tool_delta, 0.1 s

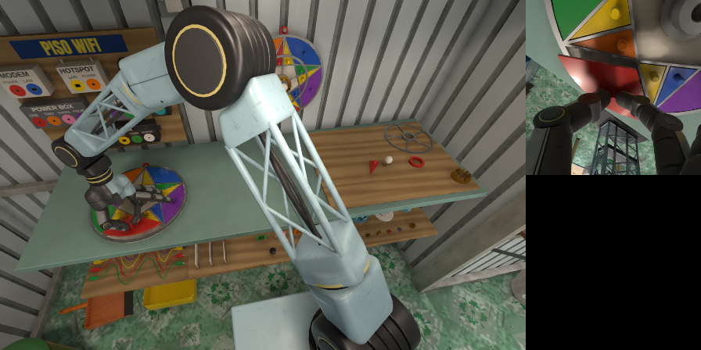R -414 665 395, 6 99 -15, 65 7 76, 5, tips 0 -16 175, 30 126 155, 0 13 178, -30 126 155. Base. Camera 724, 0 75 66, 100 0 0

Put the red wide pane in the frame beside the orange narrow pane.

R501500502500500501495t500514494i500501500m500477489r500500500
